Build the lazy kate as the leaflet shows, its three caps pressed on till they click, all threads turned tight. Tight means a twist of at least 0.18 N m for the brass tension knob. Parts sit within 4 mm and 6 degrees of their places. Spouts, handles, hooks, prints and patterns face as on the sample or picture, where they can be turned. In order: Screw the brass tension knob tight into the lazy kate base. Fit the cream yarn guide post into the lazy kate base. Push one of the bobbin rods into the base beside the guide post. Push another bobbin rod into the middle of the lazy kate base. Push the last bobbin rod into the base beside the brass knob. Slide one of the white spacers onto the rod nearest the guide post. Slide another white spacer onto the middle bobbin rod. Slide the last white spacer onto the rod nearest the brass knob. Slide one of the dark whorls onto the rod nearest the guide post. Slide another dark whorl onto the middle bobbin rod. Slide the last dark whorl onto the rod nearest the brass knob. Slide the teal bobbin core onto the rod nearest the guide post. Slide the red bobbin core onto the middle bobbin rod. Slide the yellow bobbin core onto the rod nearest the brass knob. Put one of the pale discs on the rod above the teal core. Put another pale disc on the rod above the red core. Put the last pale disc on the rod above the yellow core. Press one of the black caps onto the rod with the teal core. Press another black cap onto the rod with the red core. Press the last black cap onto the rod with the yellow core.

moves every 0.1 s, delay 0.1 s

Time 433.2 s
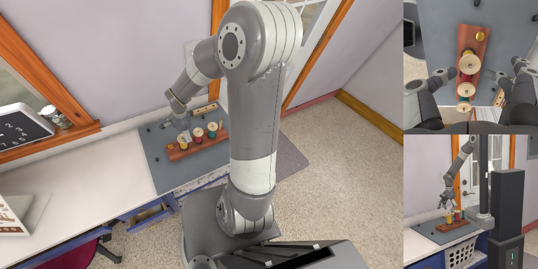C556 R472669368496600507450492586054t500460665i530610668m500537666r470610668e521531311 E485556

R468521488501504496500
R462538486501504495500m500490496
R462539485502504495500m500493498
R463538484503504496500t500502499m500494499
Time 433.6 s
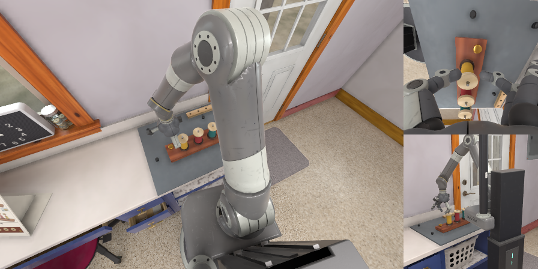C556 R457684362504600508456494589032t500470657i530624658m500526660r470624657e507538318 E485556

R463538485503504496500t500502501
R463539486502504496500t500503501
R465538486502504496500t500504500m500499499e455530507
R469533487502504496500t500506499i500498502m500496498r500496503
